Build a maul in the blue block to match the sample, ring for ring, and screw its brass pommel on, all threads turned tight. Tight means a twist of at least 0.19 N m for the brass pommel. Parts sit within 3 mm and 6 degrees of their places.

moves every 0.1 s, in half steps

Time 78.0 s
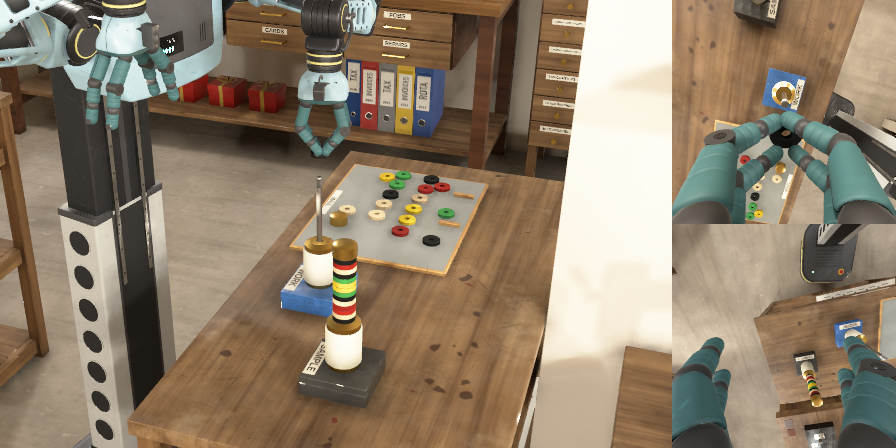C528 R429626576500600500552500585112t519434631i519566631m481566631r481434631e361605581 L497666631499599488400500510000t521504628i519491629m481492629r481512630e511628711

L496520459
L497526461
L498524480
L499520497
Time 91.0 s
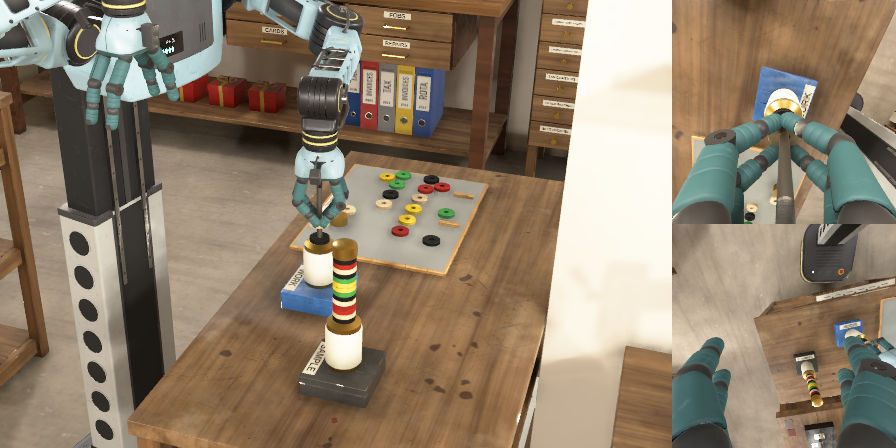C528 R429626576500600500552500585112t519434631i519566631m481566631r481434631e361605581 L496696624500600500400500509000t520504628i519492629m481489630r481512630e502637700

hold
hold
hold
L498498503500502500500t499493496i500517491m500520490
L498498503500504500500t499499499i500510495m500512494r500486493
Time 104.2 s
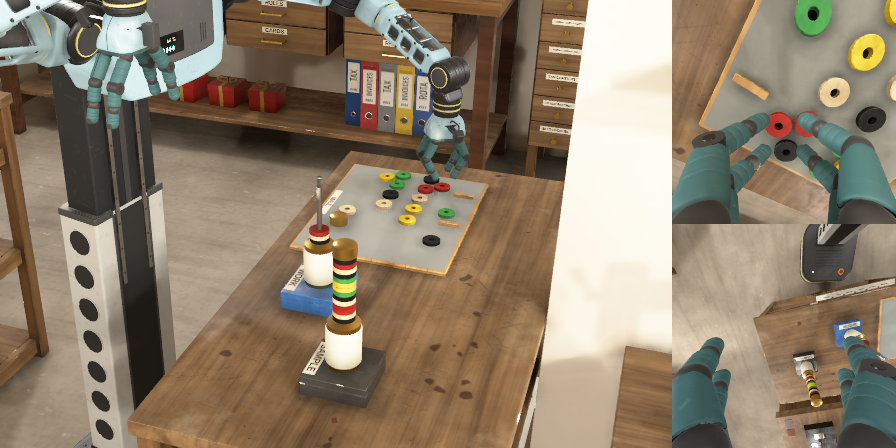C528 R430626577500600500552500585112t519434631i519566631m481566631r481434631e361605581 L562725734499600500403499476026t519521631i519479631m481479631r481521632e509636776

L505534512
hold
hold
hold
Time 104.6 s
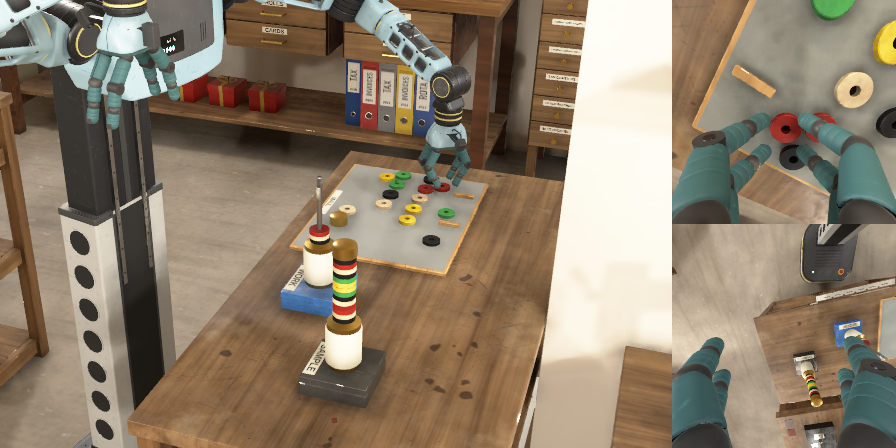C528 R430626576500600500552500585112t519434631i519566631m481566631r481434631e361605581 L563729735500600500403500475026t519521631i519479631m481479631r481521632e509638775

hold
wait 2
L498498499
L499498497
hold
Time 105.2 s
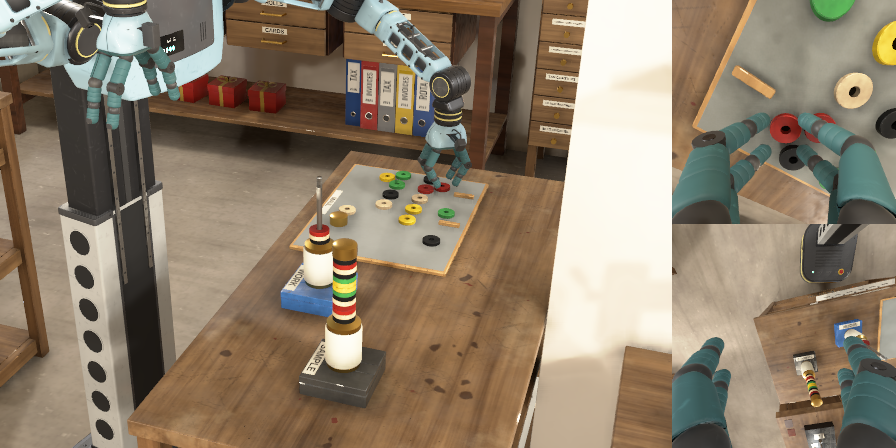C528 R430626576500600500552500585112t519434631i519566631m481566631r481434631e361605581 L563729735500600500403500475026t519521631i519479631m481479631r481521632e509638775

hold
hold
L497504501
L497508501
L496512500
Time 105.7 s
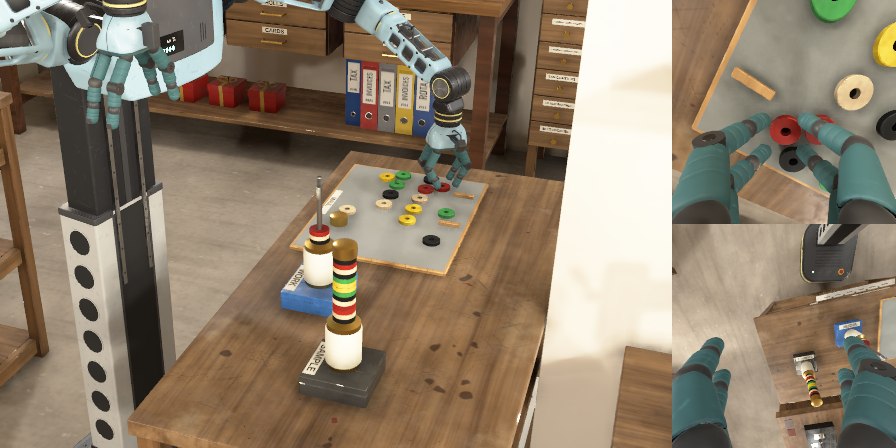C528 R430626576500600500552500585112t519434631i519566631m481566631r481434631e361605581 L563730735500600500403500475026t519521631i519479631m481479631r481521632e509639775

L495514501
L495512501
L496510502
hold
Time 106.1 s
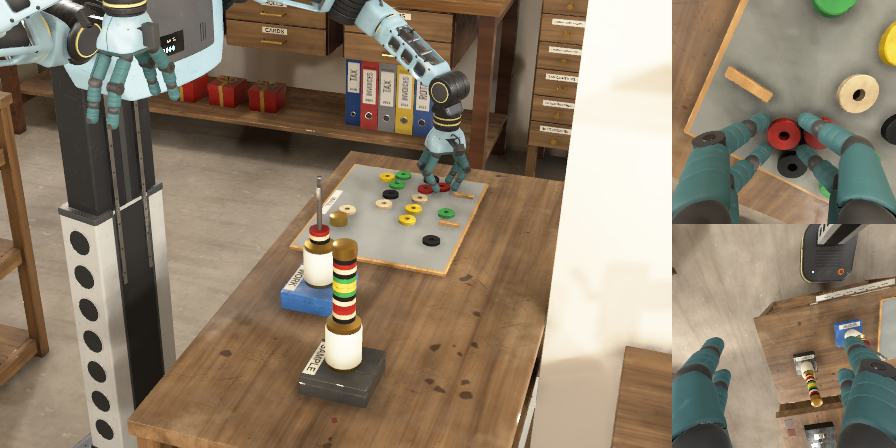C528 R430626576500600500552500585112t519434631i519566631m481566631r481434631e361605581 L563732735500600500403500475026t519521631i519479631m481479631r481521632e509640774

L497502501
hold
Lr500500499
Lr500500499
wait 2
Lt500495500i500506500m500506500r500496500
hold
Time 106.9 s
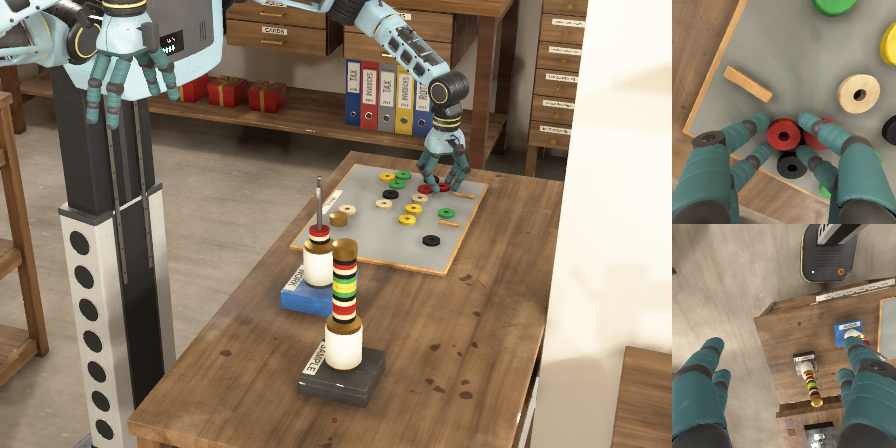C528 R430626576500600500552500585112t519434631i519566631m481566631r481434631e361605581 L563732735500600500403500475026t519521631i519479631m481479631r481521631e509640774

Lt500495500
L497502501t500495500i500506500m500506500r500496501
Lt500495500i500506500m500503500r500496501
Lt499500500i500506500m500501500r500495500
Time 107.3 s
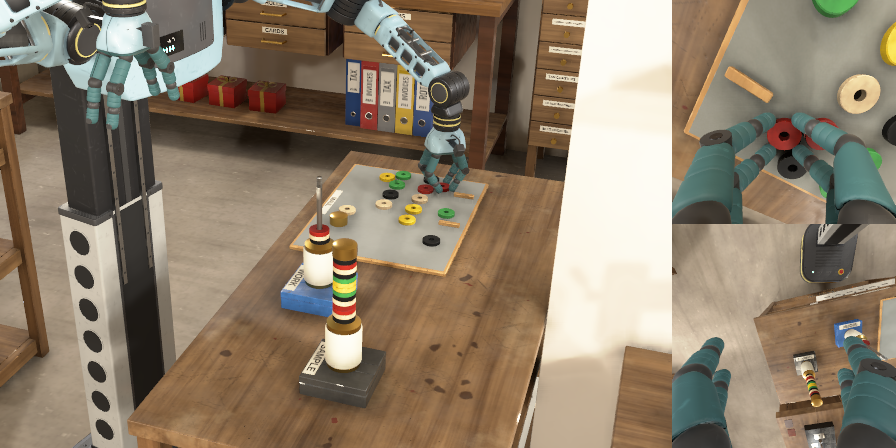C528 R430626576500600500552500585112t519434631i519566631m481566631r481434631e361605581 L563732735500600500403500475014t519514631i519485632m481484632r481516632e509640774

Lt500496498i500506497m500508497r500494497
Lt500490496i500515493m500517493r500486494
Lt500485493i500523488m500525488r500479489
Lt500486493i500523488m500523488r500478489
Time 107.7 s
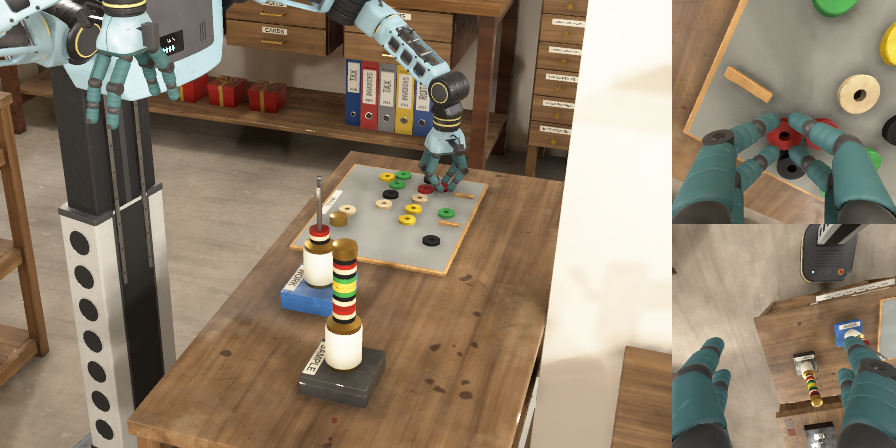C528 R430626576500600500552500585112t519434631i519566631m481566631r481434631e361605581 L563732735500600500403500475003t519510629i519490629m481490630r481511629e509640774

Lt499488494m500520489
Lt499489495
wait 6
L497492498
L494470494
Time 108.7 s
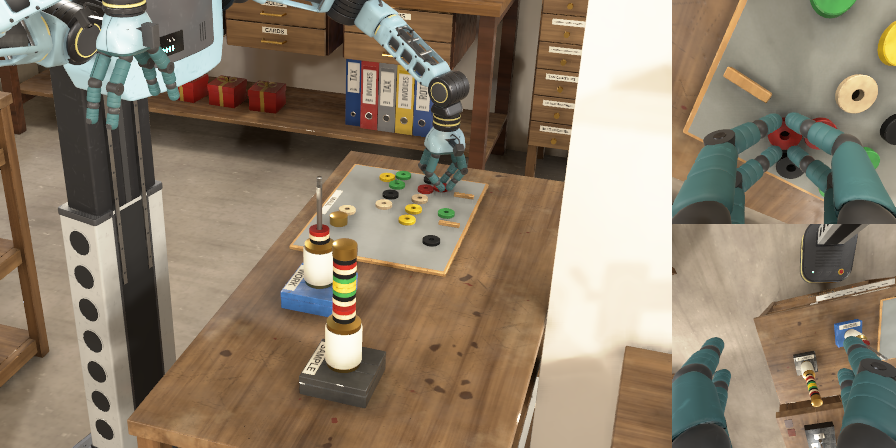C528 R430626576500600500552500585112t519434631i519566631m481566631r481434631e361605581 L562731734500600500403500475002t520509629i519490629m481491629r481511629e509640774

L485444478498502499500
L467428453497506501500
L451424425496508500500e503470511
L440426408497510501500
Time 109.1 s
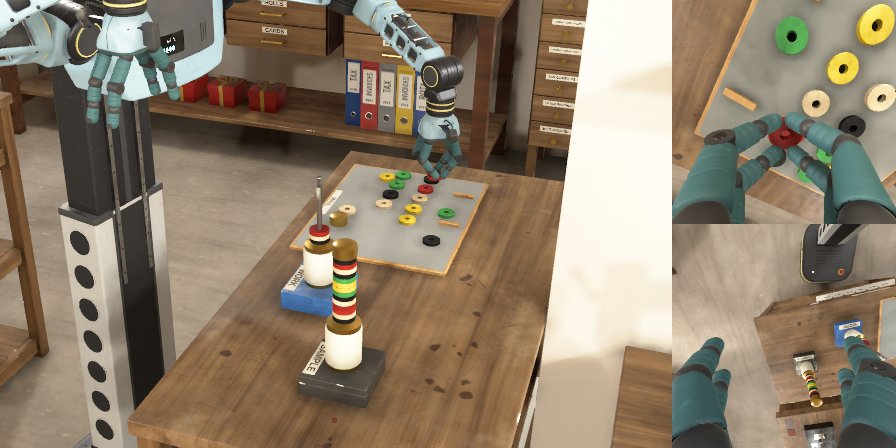C528 R430626577500600500552500585112t519434631i519566631m481566631r481434631e361605581 L557719725501600499402500478002t520508629i519491629m481491629r481511629e508635778

L433432399497510501500
L433434397497510501500
L433436397495510501500
L433434397495512501500
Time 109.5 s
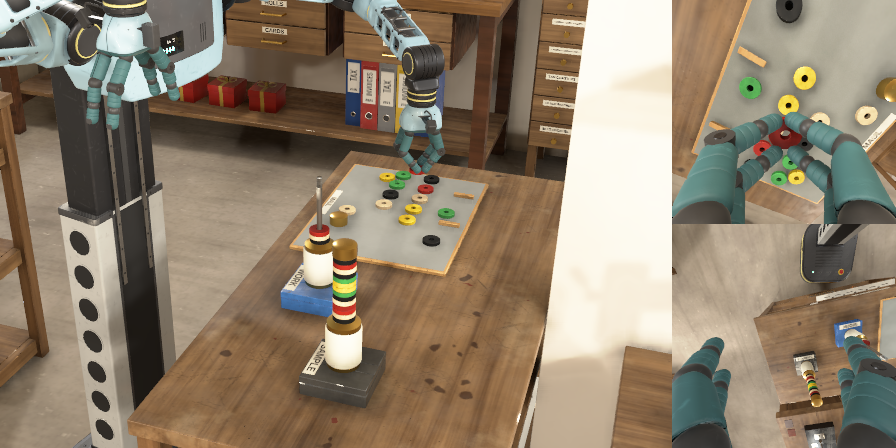C528 R430626576500600500552500585112t519434631i519566631m481566631r481434631e361605581 L545708707501600497401500484001t521508629i519491629m481491629r481511629e510633775

L432436398495512501500
L433434397496512500500e526494446
L433436397497510501500e528492440
L434436398497510501500e527490433
